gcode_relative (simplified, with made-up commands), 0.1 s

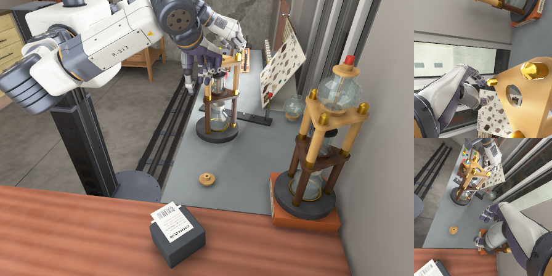R 544 -350 426, 0 0 -100, 34 94 0, 45, tips 15 16 124, 24 77 126, 6 77 125, -10 40 66, -21 39 59. L 616 58 387, 35 54 -76, -86 50 -5, 31, tips 15 -23 125, 20 -67 123, 7 -71 125, -10 -41 65, -21 -39 59. Base. Camera 648 -932 710, -11 78 -61, 99 14 0

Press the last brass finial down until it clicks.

T1 G91 G1 X0.0 Y0.0 Z0.0 A0.0 B0.0 C0.0 S46.1
T2 G91 G1 X0.1 Y-0.1 Z0.7 A0.0 B0.0 C0.0 S35.1
T2 M100 (index) 0.9 -1.1 0.2
